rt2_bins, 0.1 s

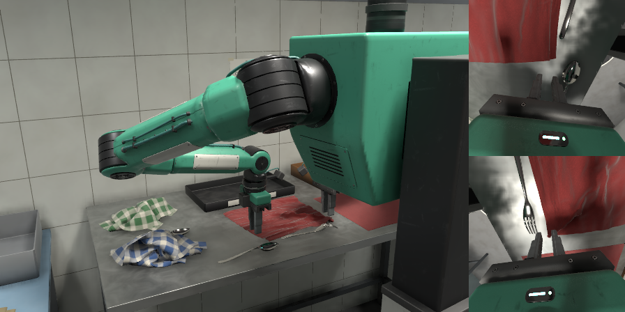R 382 -180 49, -1 0 -100, 100 -9 -1, 20. L 398 83 49, 1 -1 -100, -100 8 -1, 20. Base. Camera -507 642 567, 85 -46 -27, -48 -87 -3

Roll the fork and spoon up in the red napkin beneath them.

0 126 139 128 128 127 126 209 122 136 128 128 128 128 208 128 128 128
